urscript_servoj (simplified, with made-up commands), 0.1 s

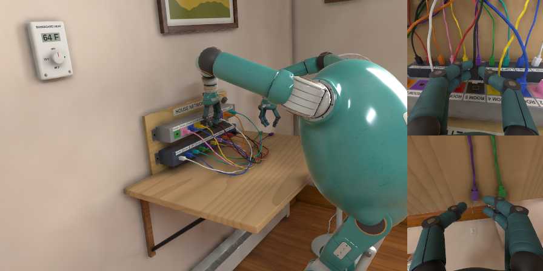R joints 97 77 -89 86 93 -76 32, 543 -401 67, 2 -13 -99, 100 -3 2, 29, tips 0 -24 145, 12 22 146, -12 22 146. L joints 128 40 -104 74 117 -67 -38, 587 28 177, 11 -10 -99, 4 99 -10, 8, tips 0 13 145, 12 -12 146, -12 -14 146. Torso joints 438. Base. Camera -387 1195 553, 64 -72 -27, -76 -64 -9
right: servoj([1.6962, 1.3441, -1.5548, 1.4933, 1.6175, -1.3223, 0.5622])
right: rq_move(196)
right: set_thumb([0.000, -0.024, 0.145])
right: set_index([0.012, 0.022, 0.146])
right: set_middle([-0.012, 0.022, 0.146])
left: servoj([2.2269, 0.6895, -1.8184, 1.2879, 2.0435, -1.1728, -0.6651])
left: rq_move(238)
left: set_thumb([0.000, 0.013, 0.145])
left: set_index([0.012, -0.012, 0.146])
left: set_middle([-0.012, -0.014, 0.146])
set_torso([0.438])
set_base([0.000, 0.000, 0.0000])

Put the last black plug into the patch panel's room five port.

right: servoj([1.6946, 1.3428, -1.5553, 1.4921, 1.6175, -1.3214, 0.5616])
right: set_index([0.012, 0.023, 0.147])
left: servoj([2.2281, 0.6793, -1.8262, 1.2675, 2.0550, -1.1772, -0.6785])
left: rq_move(255)
left: set_thumb([0.000, -0.002, 0.138])
left: set_index([0.012, -0.001, 0.141])
left: set_middle([-0.012, -0.002, 0.141])
